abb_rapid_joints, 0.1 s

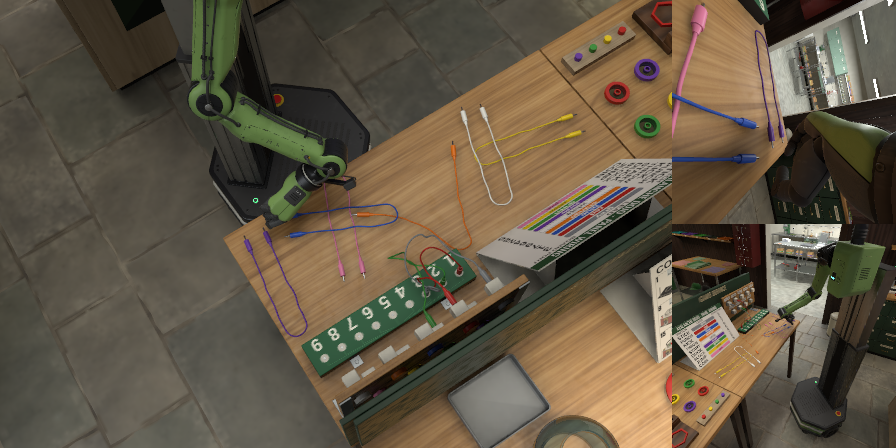R joints -17 28 78 -105 97, 114 -438 864, -56 18 -81, -36 -93 4, 9, tips 18 30 107, 18 64 108, 6 44 74, -10 40 66. Torso joints 932. Base. Camera 457 -1072 2512, -11 35 -93, 99 16 -6
MoveAbsJ [-16.6,27.9,77.8,-105.1,96.7], vmax, fine, tool0;
g_MoveTo 9.0;
Set_thumb [17.6,30.0,106.5];
Set_index [17.5,64.5,107.7];
Set_middle [6.3,43.6,74.0];
Set_ring [-10.4,40.1,65.9];
Set_torso [932.1];
Set_base [0.0,0.0,0.0];

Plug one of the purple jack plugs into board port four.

MoveAbsJ [-16.5,27.9,77.7,-105.1,96.7], vmax, fine, tool0;
Set_thumb [17.6,29.4,106.3];
Set_index [17.5,64.6,107.6];
Set_middle [6.3,43.6,73.5];
Set_ring [-10.4,40.4,65.5];
Set_base [0.5,0.0,-2.5];
